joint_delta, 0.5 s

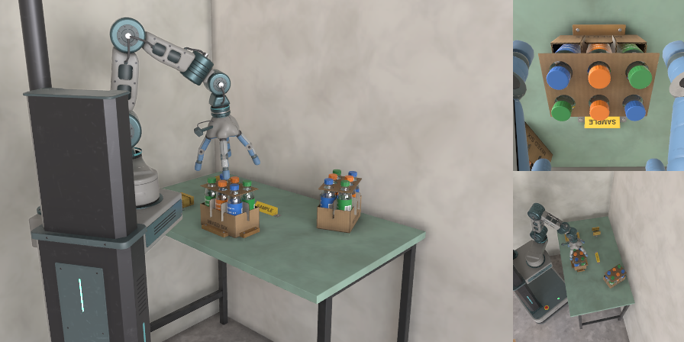R joints -36 96 0 127 -6 47 -71, 376 -165 218, 12 -6 -99, 96 28 10, 160, tips 0 -94 158, 93 0 158, 0 94 158, -94 0 158. Torso joints 578. Base. Camera -1210 -688 696, 92 25 -29, 26 -97 -1

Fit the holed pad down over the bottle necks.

R443614449508431490499500t500500500i499500500m500500500r500500500 T503 B500500500
